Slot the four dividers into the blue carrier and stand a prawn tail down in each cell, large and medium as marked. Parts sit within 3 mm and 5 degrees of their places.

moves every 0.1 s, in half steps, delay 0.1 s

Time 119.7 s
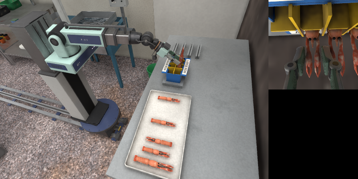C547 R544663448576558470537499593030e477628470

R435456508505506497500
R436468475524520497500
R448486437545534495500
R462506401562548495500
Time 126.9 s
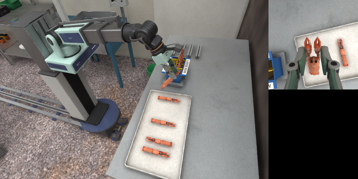C547 R529632390551583478450508414026e481589413

R543488652481498453500
R543494652478492460500
R542498650474488467500
R537504638472486475500
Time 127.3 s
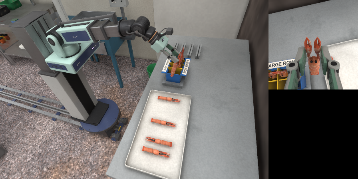C547 R535630416571564471454511412026e473597440

R532512620472486481500
R523522586477488487500
R515528554482490489500
R507522527
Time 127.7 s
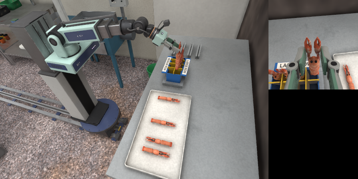C547 R540632435580550467461502408026e471605460

R503512511
hold
hold
hold
R501516498
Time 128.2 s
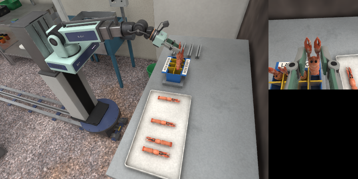C547 R541634438582548468463500407026e470610463

R501534498
R501562498
R500584500
R498600501
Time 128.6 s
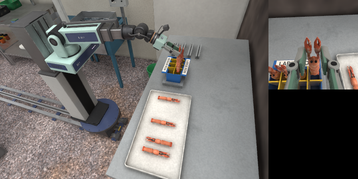C547 R541641437582547468463500407026e470613463

R498604501
R498590501
R499574502
R501554502
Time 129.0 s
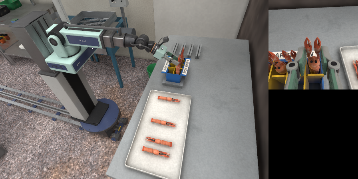C547 R541657437582547468463500407026e470627463

R501540502500500500500
R501522502
R499510502
hold
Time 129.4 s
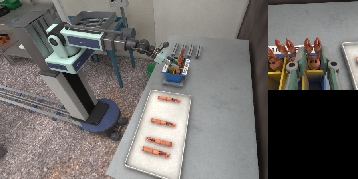C547 R541664438582547467463500407026e470633463

hold
hold
R500502500500500500510
R500502500500500500504
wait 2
